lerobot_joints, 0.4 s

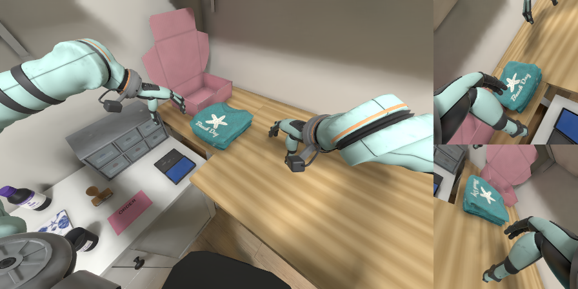R joints 86 57 -54 134 88 -101 97, 450 -57 143, 13 4 -99, 88 46 13, 73, tips 12 -3 105, 18 82 105, 3 81 105. L joints 57 95 -27 120 120 -69 21, 473 264 174, 8 -2 -100, -72 69 -7, 71, tips 13 3 105, 18 -81 105, 3 -81 105. Torso joints 187. Base. Camera 178 24 441, 62 21 -76, 26 -96 -5
{"right_j1.pos": 86.0, "right_j2.pos": 56.8, "right_j3.pos": -53.5, "right_j4.pos": 133.6, "right_j5.pos": 88.5, "right_j6.pos": -101.0, "right_j7.pos": 97.4, "right_grip.pos": 90, "right_thumb_x.pos": 12.5, "right_thumb_y.pos": -3.5, "right_thumb_z.pos": 104.7, "right_index_x.pos": 18.2, "right_index_y.pos": 82.1, "right_index_z.pos": 105.3, "right_middle_x.pos": 3.5, "right_middle_y.pos": 81.4, "right_middle_z.pos": 105.4, "left_j1.pos": 56.8, "left_j2.pos": 94.5, "left_j3.pos": -26.8, "left_j4.pos": 120.5, "left_j5.pos": 120.3, "left_j6.pos": -69.3, "left_j7.pos": 21.0, "left_grip.pos": 89, "left_thumb_x.pos": 12.5, "left_thumb_y.pos": 2.8, "left_thumb_z.pos": 104.6, "left_index_x.pos": 18.1, "left_index_y.pos": -81.4, "left_index_z.pos": 105.3, "left_middle_x.pos": 2.9, "left_middle_y.pos": -80.9, "left_middle_z.pos": 105.3, "t1.pos": 186.9, "forward.pos": 0.0, "left.pos": 0.0, "turn_left.pos": 0.0}

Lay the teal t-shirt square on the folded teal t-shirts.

{"right_j1.pos": 77.3, "right_j2.pos": 66.2, "right_j3.pos": -45.1, "right_j4.pos": 131.4, "right_j5.pos": 93.4, "right_j6.pos": -88.5, "right_j7.pos": 73.9, "right_grip.pos": 100, "right_thumb_x.pos": 12.4, "right_thumb_y.pos": -8.6, "right_thumb_z.pos": 104.7, "right_index_x.pos": 18.2, "right_index_y.pos": 87.2, "right_index_z.pos": 105.3, "right_middle_x.pos": 3.4, "right_middle_y.pos": 87.3, "right_middle_z.pos": 105.4, "left_j1.pos": 60.6, "left_j2.pos": 94.2, "left_j3.pos": -28.0, "left_j4.pos": 119.8, "left_j5.pos": 123.6, "left_j6.pos": -74.4, "left_j7.pos": 24.8, "left_grip.pos": 100, "left_thumb_x.pos": 12.6, "left_thumb_y.pos": 8.0, "left_thumb_z.pos": 104.7, "left_index_x.pos": 17.6, "left_index_y.pos": -86.8, "left_index_z.pos": 105.4, "left_middle_x.pos": 3.9, "left_middle_y.pos": -86.9, "left_middle_z.pos": 105.3, "t1.pos": 186.9, "forward.pos": 0.1, "left.pos": 0.0, "turn_left.pos": 0.0}
